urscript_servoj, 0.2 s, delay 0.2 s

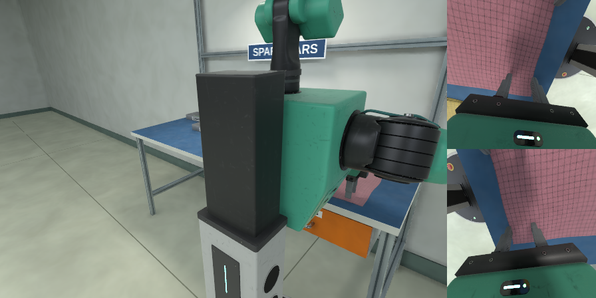R joints 71 35 -88 126 72 -92 0, 407 -94 826, -1 0 -100, 100 1 -1, 42. L joints 69 28 -87 123 72 -94 5, 406 48 827, -1 0 -100, -100 -2 1, 42. Torso joints 581. Base. Camera -488 -314 1332, 67 65 -36, 69 -73 -5
servoj([1.2397, 0.6110, -1.5415, 2.2054, 1.2589, -1.6038, 0.0002]) # right
rq_move(158) # right
servoj([1.2125, 0.4810, -1.5144, 2.1430, 1.2523, -1.6489, 0.0937]) # left
rq_move(158) # left
set_torso([0.581])
set_base([0.000, 0.000, 0.0000])

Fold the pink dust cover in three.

servoj([1.2200, 0.6121, -1.5558, 2.2007, 1.2231, -1.5820, -0.0110]) # right
servoj([1.1968, 0.4863, -1.5290, 2.1400, 1.2208, -1.6362, 0.0970]) # left
set_base([0.000, 0.000, 0.0001])
